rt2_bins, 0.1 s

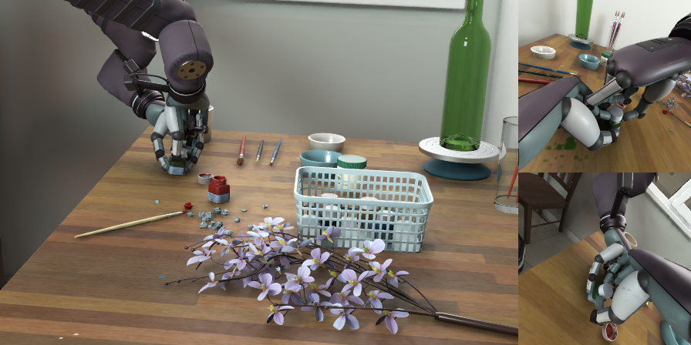R 648 -191 29, 1 8 -100, 15 99 8, 14, tips 19 21 122, 17 62 122, 7 37 65, -9 37 57, -23 35 52. L 657 -187 16, -7 -77 -63, -100 8 0, 13, tips 18 -16 139, 15 -50 142, 7 -38 66, -9 -36 58, -23 -36 52. Camera 450 -1666 473, 22 93 -30, 97 -22 4

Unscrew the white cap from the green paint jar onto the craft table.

0 128 128 128 128 128 128 217 128 128 128 128 129 128 128 128 128 128 128 128 128 128 128 128 128 128 128 128 128 255 128 128 128 128 128 128 128 128 128 128 128 128 128 128 128
